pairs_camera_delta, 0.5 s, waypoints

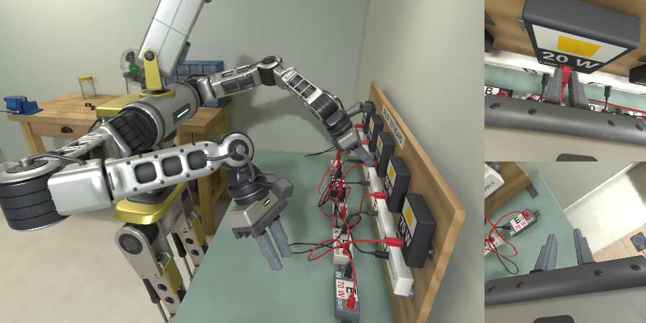R 68 170 534, 41 90 15, -57 38 -73, 27. L 368 -2 873, 67 72 18, -24 44 -87, 12. Base. Camera 1474, -3 -90 -44

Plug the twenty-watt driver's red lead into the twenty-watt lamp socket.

R: position x=+1 y=+1 z=+0 rotation rx=+0.0 ry=+0.0 rz=+0.1 | L: position x=+3 y=+0 z=+0 rotation rx=-0.7 ry=+0.4 rz=-0.7 grip=-12 | base forward=+0 left=+0 turn_left=+0.0
